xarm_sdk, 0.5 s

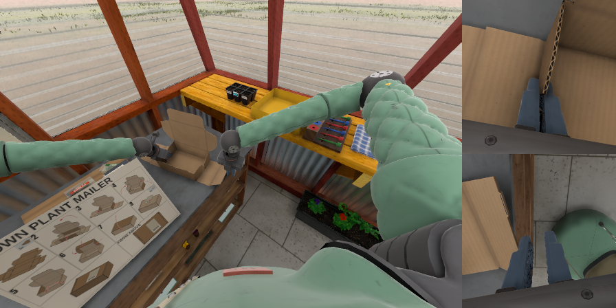R 559 -112 871, 1 0 -100, -57 -82 -1, 15. L 794 197 823, 46 -33 -82, -58 -82 0, 3. Base. Head -13 47. Camera 141 -17 1477, 66 -15 -74, -22 -98 0
right.set_servo_cartesian([558.8, -112.3, 870.9, -179.6, -0.4, -34.7])
right.set_gripper_position(117)
left.set_servo_cartesian([794.4, 196.8, 822.6, 180.0, -34.5, -35.1])
left.set_gripper_position(20)
base.move(0.0, 0.0, 0.0)
head.move(-12.6, 47.1)

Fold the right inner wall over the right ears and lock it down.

right.set_servo_cartesian([574.1, -93.6, 831.1, -179.7, -7.3, -34.7])
left.set_servo_cartesian([794.3, 197.1, 820.4, 179.8, -35.1, -35.1])
left.set_gripper_position(0)
